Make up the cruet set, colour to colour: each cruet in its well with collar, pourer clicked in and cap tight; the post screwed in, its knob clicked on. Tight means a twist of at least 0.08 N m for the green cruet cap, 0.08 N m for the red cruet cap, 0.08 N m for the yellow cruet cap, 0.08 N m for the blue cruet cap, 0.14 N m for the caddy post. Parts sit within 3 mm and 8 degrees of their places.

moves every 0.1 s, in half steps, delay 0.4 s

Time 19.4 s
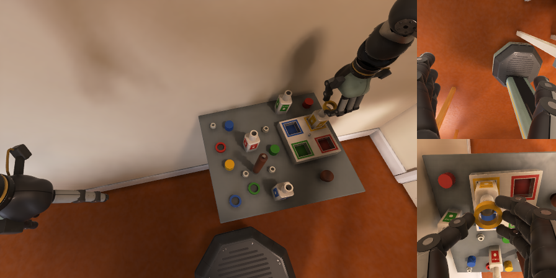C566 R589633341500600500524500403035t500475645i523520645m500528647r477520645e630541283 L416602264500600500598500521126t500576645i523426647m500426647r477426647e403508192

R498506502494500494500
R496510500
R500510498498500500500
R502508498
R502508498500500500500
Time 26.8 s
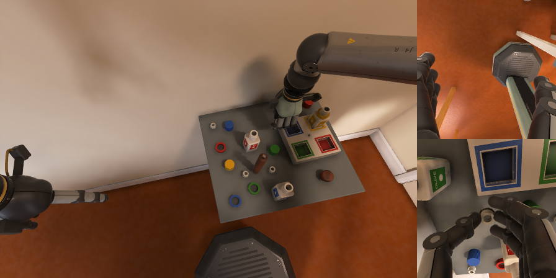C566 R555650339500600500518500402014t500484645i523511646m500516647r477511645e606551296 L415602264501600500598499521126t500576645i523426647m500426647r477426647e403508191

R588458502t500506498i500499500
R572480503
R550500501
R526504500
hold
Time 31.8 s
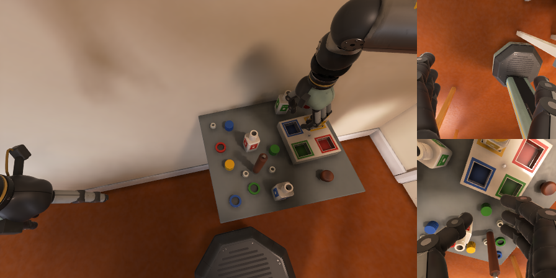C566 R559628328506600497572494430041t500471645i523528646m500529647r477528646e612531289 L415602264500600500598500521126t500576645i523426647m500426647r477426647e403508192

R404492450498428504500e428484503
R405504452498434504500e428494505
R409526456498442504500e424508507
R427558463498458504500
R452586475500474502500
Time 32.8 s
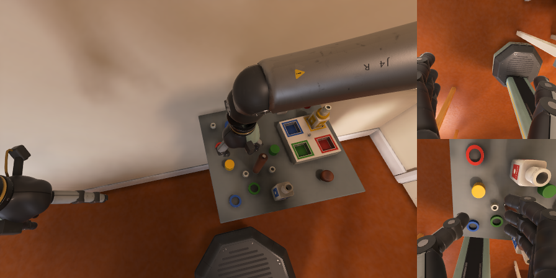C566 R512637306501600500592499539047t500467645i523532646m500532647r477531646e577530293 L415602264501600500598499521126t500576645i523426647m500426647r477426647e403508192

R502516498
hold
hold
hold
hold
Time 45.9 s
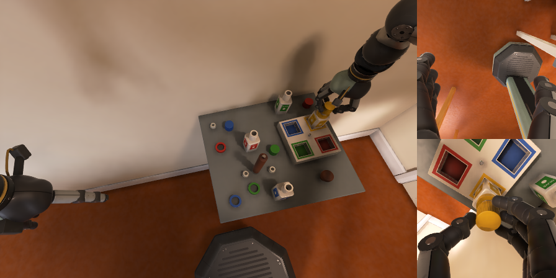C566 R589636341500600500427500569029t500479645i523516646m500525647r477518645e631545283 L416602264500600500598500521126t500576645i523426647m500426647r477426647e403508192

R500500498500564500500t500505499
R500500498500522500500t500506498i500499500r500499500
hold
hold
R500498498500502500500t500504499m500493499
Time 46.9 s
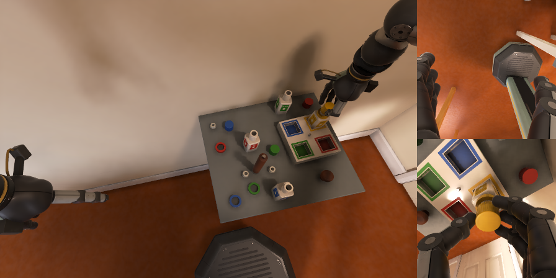C566 R589636341500600500530500595028t500478644i523516646m500525647r477518645e631546284 L416602264500600500598500521126t500576645i523426647m500426647r477426647e403508192

R502498500502394500500t500497500i500504500m500503500r500504500e492484501
R502498500502390500500t500493500i500508501m500504500r500507501
R502498500502392500500t500494500i500508501m500503500
R502498498500390500500t500496500i500507501m500500499r500505501e488482503
R500498498500392500500
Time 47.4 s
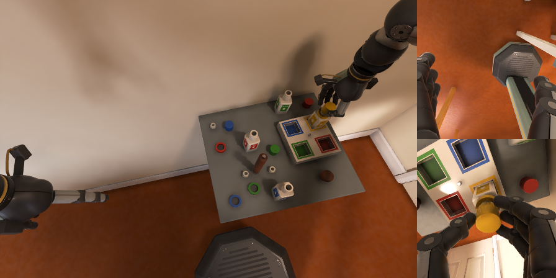C566 R589637341500600500499500600032t500477645i523518646m500526647r477520645e631546284 L416602264500600500598500521126t500576645i523426647m500426647r477426647e403508192

R500498500502392500500m500499500r500502500
R500498500502390500500e488484501
R502498500502390498500e490492503
R502498498502390500500
R502500498500392500500
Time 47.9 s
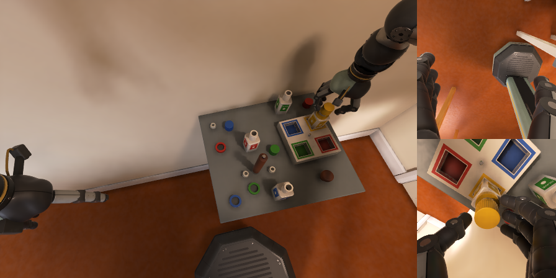C566 R589636341500600500414500552040t500471645i523527647m500528646r477527646e630541283 L416602264500600500598500521126t500576645i523426647m500426647r477426647e403507192

R500498500502392500500e494502504
R498498500502392500500
R500498498502392500500e496506504
R500498498502390500500
R500500496502392498500e496504504
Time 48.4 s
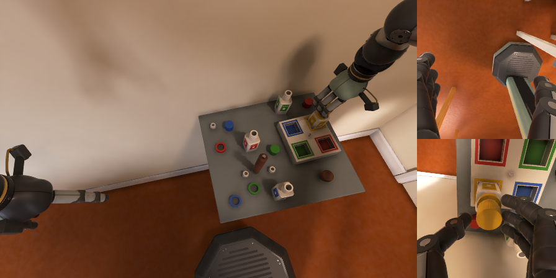C566 R590637341500600500412500453040t500471645i523527647m500528647r477528646e629538283 L416602264500600500598500521126t500576645i523426647m500426647r477426647e403508192

R498498498502398498500t500502500i500498500m500498500r500499500
R500500498500434500500t500505500i500495500m500494500r500495500
R500498500500476500500r500492500
R502498498500494500500t500505500i500495500m500494500r500495500
R502498498500496500500t500505500i500495500m500494500r500495500
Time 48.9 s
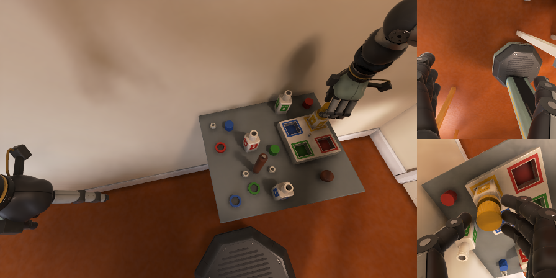C566 R589636342500600500495500400040t500471645i523528647m500528647r477528646e629539283 L416602264500600500598500521126t500576645i523426647m500426647r477426647e403508192

Rt500501500i500498500m500499500r500499500
R500498498500498500500t500504499m500497499r500499500
Rt500507498i500498499m500495498r500497499
Rt500510496i500496498m500493497r500496498
Rt500509497r500496499
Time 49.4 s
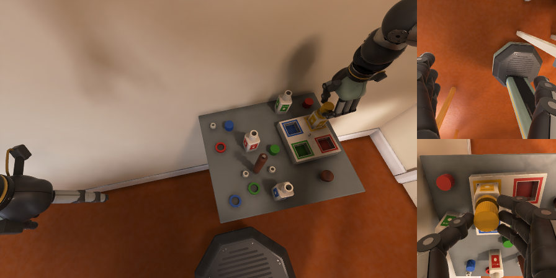C566 R589637342500600500526500403030t500475645i523522647m500523647r477521646e628538283 L416602264500600500598500521126t500576645i523426647m500426647r477426647e403508192

Rt500509497i500496499m500490497r500496499
hold
R500496498502506500500t500507498m500488497
R502498498500542500500
R502498498500580500500
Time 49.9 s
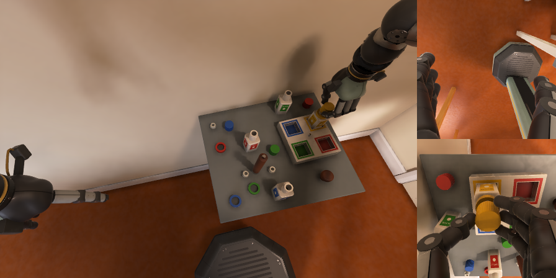C566 R589637342500600500527500404028t500478644i523518645m500525647r477517645e628538284 L416602264500600500598500521126t500576645i523426647m500426647r477426647e403508192

R502498498500598500500
R502498498500600502500
R502498498500600502500
R502498496498602500500
R502498496498602500500e498510504
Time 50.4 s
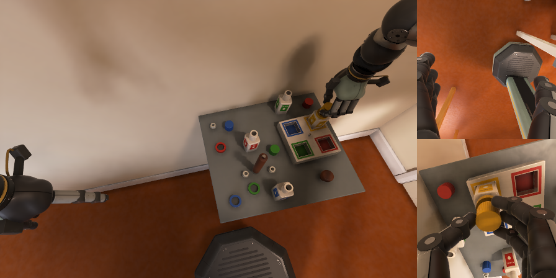C566 R589637342500600500496500400028t500479644i523515645m500525647r477515645e629540284 L416602264500600500598500521126t500576645i523426647m500426647r477426647e403508192

R502498498500600500500
R500498498500602500500e494496502
R500498496498604500500
R500498496500602500500e498502502
R500498496500600500500e498494500
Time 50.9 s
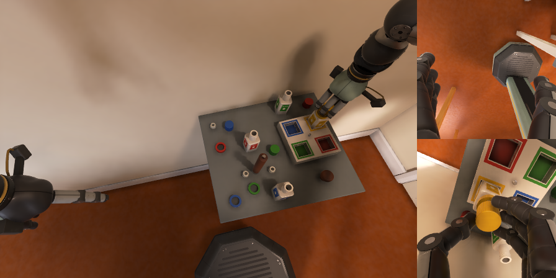C566 R589637341500600500417500445028t500479644i523515645m500524647r477515645e631545284 L416602264500600500598500521126t500576645i523426647m500426647r477426647e403508192

R502498496500600500500
R500498498500596502500
R500498498500574502500e496502502
R500498496498552500500e490488503
R500498496500542500500
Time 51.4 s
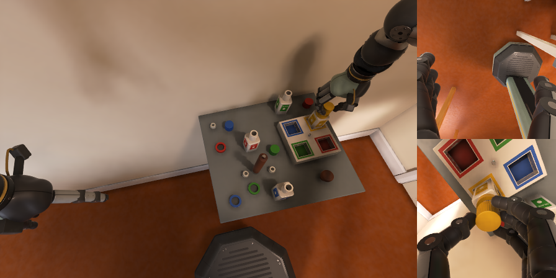C566 R589637341500600500407500536028t500479644i523515645m500524647r477515645e631544284 L416602264500600500598500521126t500576645i523426647m500426647r477426647e403508192

R500498498500540500500
R502498498500540500500e496500502
R502498498500540500500
R500498498500538500500
R500498498500540500500
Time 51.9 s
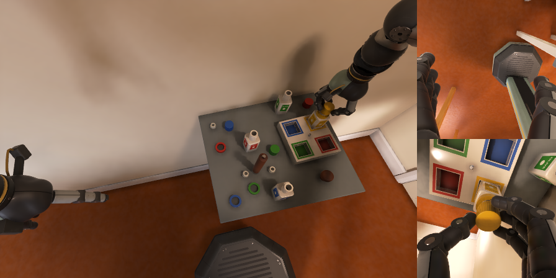C566 R589637341500600500448500585028t500479644i523515645m500524647r477515645e631545284 L416602264500600500598500521126t500576645i523426647m500426647r477426647e403508192

R500498498500540500500
R500498498500538502500e494494502
R500498498500538502500
R500498498500540500500e494494502
R500498498500540500500
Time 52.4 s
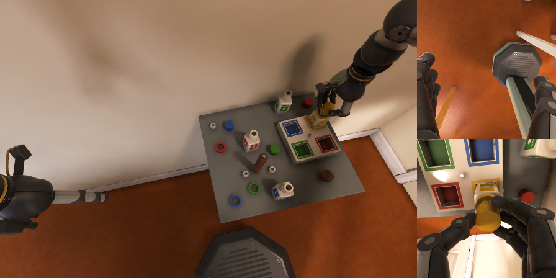C566 R589637341500600500479500598028t500479644i523515645m500524647r477515645e631546284 L416602264500600500598500521126t500576645i523426647m500426647r477426647e403508192

R500498498500536500500
R502498498500524500500
hold
R500498498500494500500
hold
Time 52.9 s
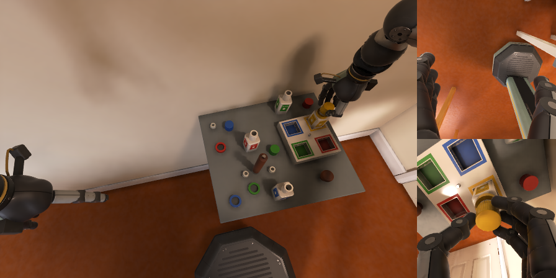C566 R589637341500600500520500598028t500479644i523515645m500524647r477515645e631545284 L416602264500600500598500521126t500576645i523426647m500426647r477426647e403508192

hold
hold
hold
Rt500504499m500494499
Rt500499500m500499500
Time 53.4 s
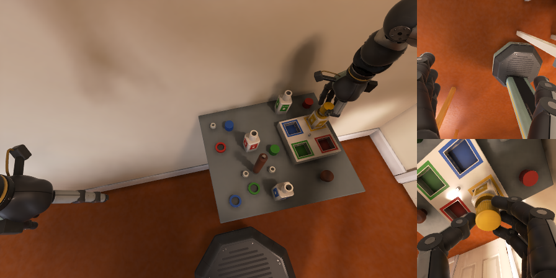C566 R589637341500600500526500596028t500479644i523515645m500524647r477515645e631545284 L416602264500600500598500521126t500576645i523426647m500426647r477426647e403508192

Ri500501500m500501500r500501500
Rt500499500
Rt500499500i500502500m500501500r500502500
R500494498t500499500i500502500m500501500r500502500
R500470494t500495500i500506501m500505500r500506501
R493446486500494500500t500492500i500510501r500510501e497464490
R473448458500472500500t500493500i500510501m500503499r500510501e501456484
R453468425500448500500t500499500i500505501m500498499r500505501e507468483
R446486411500432500500t500498501i500505501m500501500r500505501e509482487
R448498413500424500500t500495501i500507501m500505500r500507501e502488494
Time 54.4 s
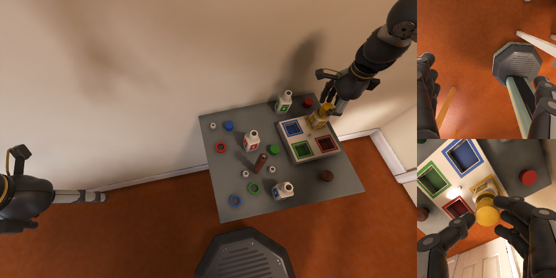C566 R589633341500600500526500597035t500475644i523519645m500528647r477519645e631544283 L416602264500600500598500521126t500576645i523426647m500426647r477426647e403508192

R450506419500420498500t500492500i500509500m500508500r500510500e496490498
R453508427500420500500m500506500r500508500e492492503
R455506429500420500500t500495500e488490505
R457506431500422500500i500502500e484490507
R457506429498422500500e481490509
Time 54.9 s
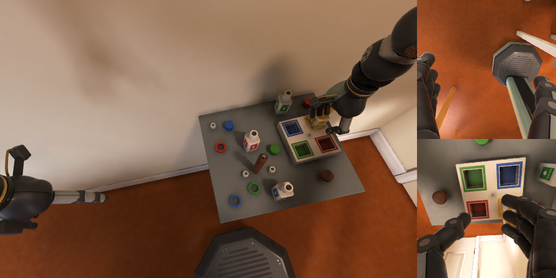C566 R576628321500600500471500596045t500469645i523530647m500531647r477529647e634536279 L416602264500600500598500521126t500576645i523426647m500426647r477426647e403508192

R455506427498422500500e475490512
R453506425500422500500e469488514
R451508421500424500500e459488519
R450510417500430500500e449488523
R452516419498438500500e444492526
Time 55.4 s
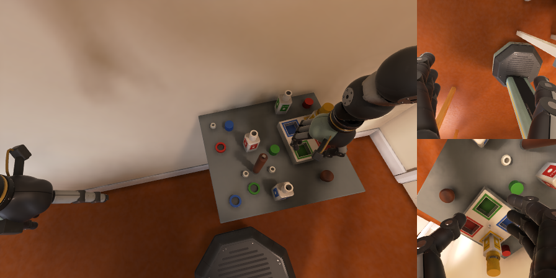C566 R564630302500600500413500550055t500463645i523535647m500536647r477536647e630533280 L416602264500600500598500521126t500576645i523426647m500426647r477426647e403508192

R464526440498458500500
R480532467500480502500
R493522484500492502500
R502508494
hold
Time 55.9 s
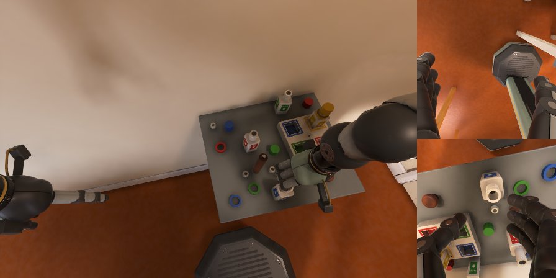C566 R550633281501600500401501487055t500463645i523535647m500536647r477536647e618530285 L416602264500600500598500521126t500576645i523426647m500426647r477426647e403507192

hold
R502520500
R502542500500502500500
R502554500
R502554500t500502500i500498500m500498500r500498500
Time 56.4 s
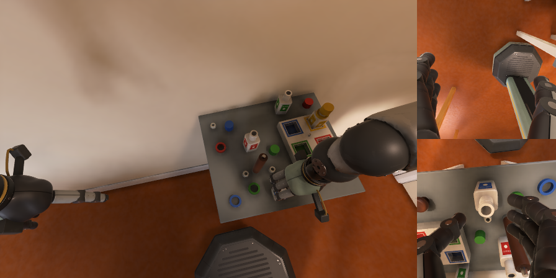C566 R549637279500600500402500481055t500463645i523535647m500536647r477536647e614532288 L416602264500600500598500521126t500576645i523426647m500426647r477426647e403508192

R504550500500502500500t500505500i500495500m500495500r500495500e489534515
R502540498t500509500i500491500m500491500r500491500e489524511
R502522498t500505500i500495500m500495500r500495500
R502506498500498500500t500505500i500495500m500495500r500495500
Rt500501500i500499500m500499500r500499500
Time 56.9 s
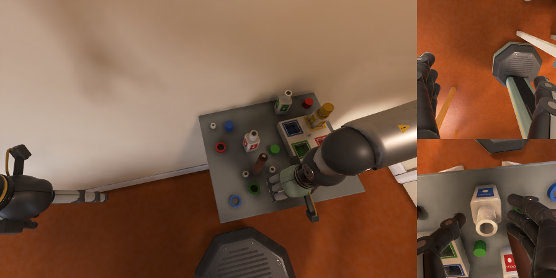C566 R549649279500600500402500482054t500463645i523535647m500535647r477535647e611540292 L416602264500600500598499521126t500576645i523426647m500426647r477426647e403508192

Rt500504499i500498500m500497500r500498500
Rt500507498i500497499m500496499r500497499
Rt500509498m500495499
Ri500497499
Rt500508498i500496499m500492498r500497499
hold
R502494498
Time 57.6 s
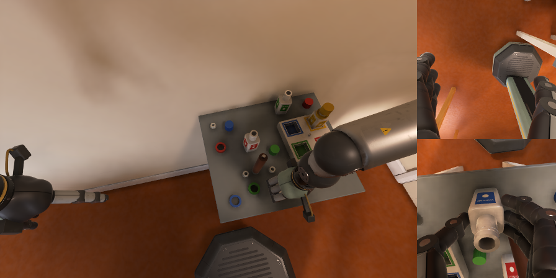C566 R549654279500600500402500482041t500470645i523527647m500529647r477527647e610543293 L416602264500600500598499521126t500576645i523426647m500426647r477426647e403508192

R502472498r500497500
R502444502500496500500
R507426522500486500500
R517426545500474500500e540454467
R525452570500452500500e538472473
R530486588500432500500e529496486
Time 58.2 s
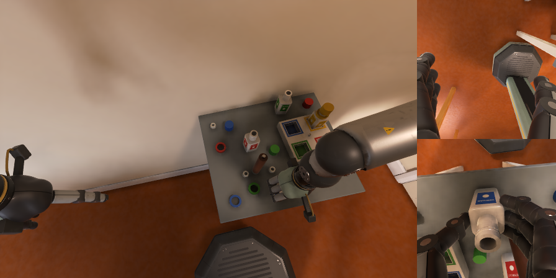C566 R549651279500600500402500482039t500472645i523526646m500529647r477526646e611542293 L416602264500600500598499521126t500576645i523426647m500426647r477426647e403508192

R532500590500424500500e518502493
R530502584502422500500e510498495
R527500576502422500500
R527500578502420500500e504516504
R527500578502422500500
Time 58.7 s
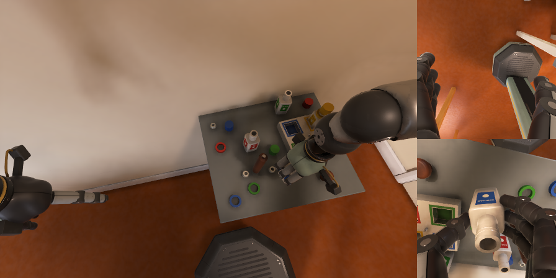C566 R554638293500600500414500449039t500472645i523526646m500529647r477525646e620534286 L416602264500600500598499521126t500576645i523426647m500426647r477426647e403508192

R529502580502424500500
R528502584502428500500e489516513
R528504582502434500500
R522510565502454500500
R515514543502472500500e485518513
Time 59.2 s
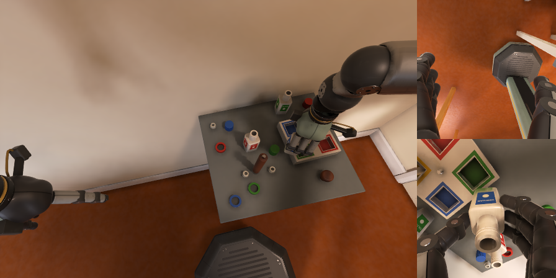C566 R561639316500600499470499405039t500472645i523526646m500529647r477525646e622536286 L416602264500600500598499521126t500576645i523426647m500426647r477426647e403508192

R507510520502486500500
R504502504
hold
hold
R500498498
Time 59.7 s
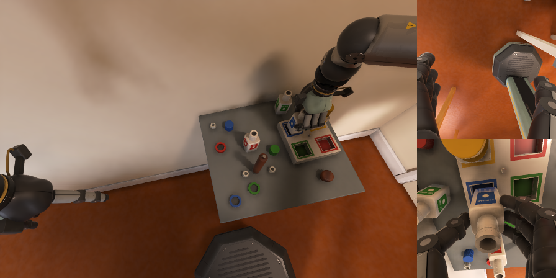C566 R567641334500600499518499402039t500472645i523526646m500529647r477525646e618539289 L416602264500600500598500521126t500576645i523426647m500426647r477426647e403508192

R498502500
R498506500
R498508498
R500510498
R502508498
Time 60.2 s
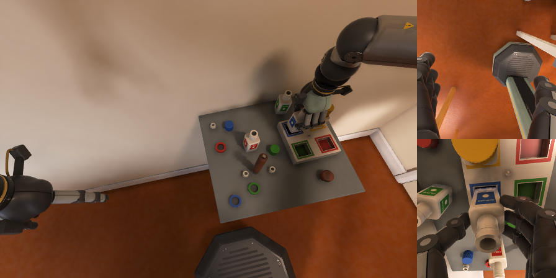C566 R568642336500600500522500402039t500472645i523526646m500529647r477525646e618540289 L416602264500600500598499521126t500576645i523426647m500426647r477426647e403508192

R502508498
R502508498
R502508498
R500508498
R500508498
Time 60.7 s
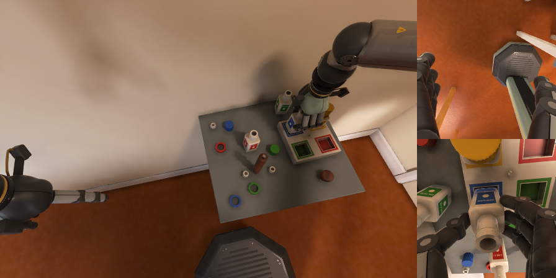C566 R567644336500600500522500402039t500472645i523526646m500529647r477525646e617541290 L416602264500600500598500521126t500576645i523426647m500426647r477426647e403508192

R500508498
R502508498e500516504
R502508498e504522504
R502508498e502520504
R502504498
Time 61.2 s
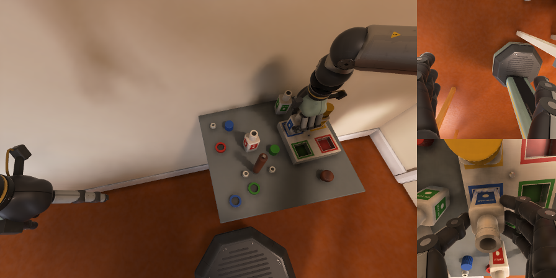C566 R567648336500600500522500402039t500472645i523526646m500529647r477525646e617543291 L416602264500600500598500521126t500576645i523426647m500426647r477426647e403508192

hold
hold
hold
R500500498500502500500t500504499i500498500m500496499r500498499
Rt500501500i500499500m500499500r500499500
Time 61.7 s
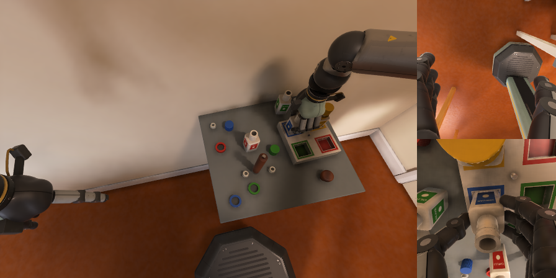C566 R567650336500600500522500402039t500472645i523526646m500529647r477525646e618547291 L416602264500600500598500521126t500576645i523426647m500426647r477426647e403508192

R500500498500500500500t500499500i500501500m500501500r500501500
R502500498500498500500m500501500
Rt500499500i500502500m500501500r500502500
R500494498500502500500t500499500i500502500m500502500r500502500
R500470496t500496500i500505500m500505500r500505500
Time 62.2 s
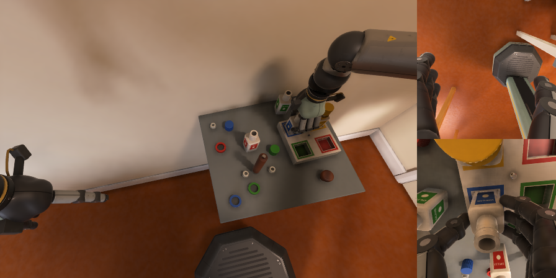C566 R567650336500600500521500402041t500471645i523526646m500529647r477525646e618547291 L416602264500600500598500521126t500576645i523426647m500426647r477426647e403508192

R495442492t500493500i500506500m500505500r500507500
R480420475t500494500i500506500
R463414452t500496500m500501500r500505500
R443432430t500499500e487460493
R426454415e470454496
